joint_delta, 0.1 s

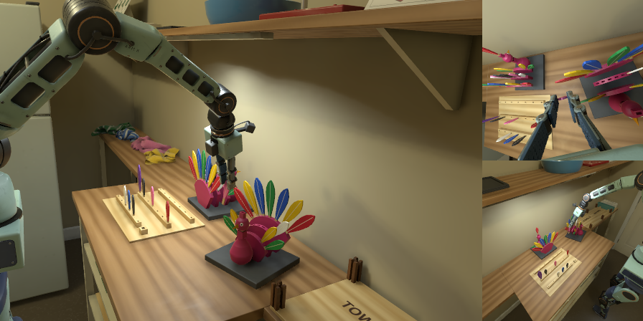R joints 33 41 41 92 -9 39 -7, 638 52 1065, 27 33 -90, 23 -93 -27, 23. Torso joints 449. Base. Camera 138 -910 1436, 47 84 -27, 87 -48 3

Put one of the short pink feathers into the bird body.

R554557529420492565439477
